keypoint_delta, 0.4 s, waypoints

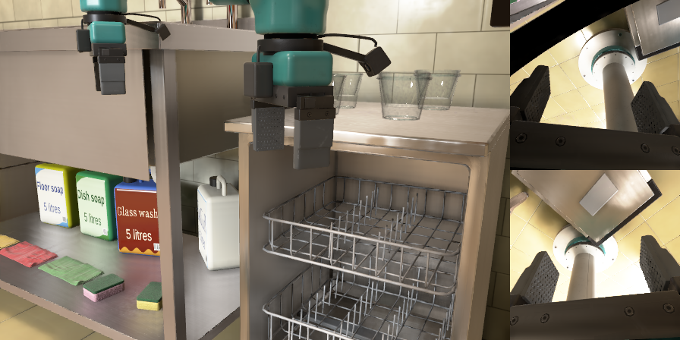R 37 95 502, 0 100 0, 39 0 -92, 94. L -254 44 809, 0 100 0, 39 0 -92, 94. Camera 833, 0 23 97, 100 0 0

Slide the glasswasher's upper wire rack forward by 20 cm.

R500506506504498501496503509
